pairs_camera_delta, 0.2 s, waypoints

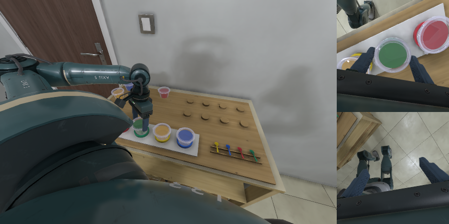R 366 158 21, 0 73 68, 71 48 -52, 110. L -122 44 515, -15 79 59, -61 -54 58, 76. Base. Head 45 43. Camera 467, 0 -73 -68

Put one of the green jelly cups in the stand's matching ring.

R: position x=+0 y=+0 z=+0 | L: position x=+0 y=+7 z=+6 rotation rx=+0.0 ry=+0.0 rz=+0.0 grip=-2 | base forward=+0 left=+0 turn_left=+0.0
